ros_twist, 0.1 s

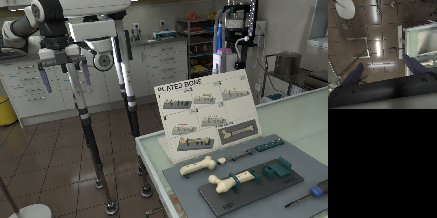R 619 -175 330, 0 0 -100, 0 100 0, 110. Base. Camera 1366 -166 552, -82 35 -45, 43 90 -7

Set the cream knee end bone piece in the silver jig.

twist: {linear: {x: 0.000, y: 0.000, z: 0.000}, angular: {x: 0.00, y: 0.00, z: 0.00}}
gripper: {position: 0.110}
cmd_vel: {linear: {x: 0.048, y: 0.100}, angular: {z: 0.00}}
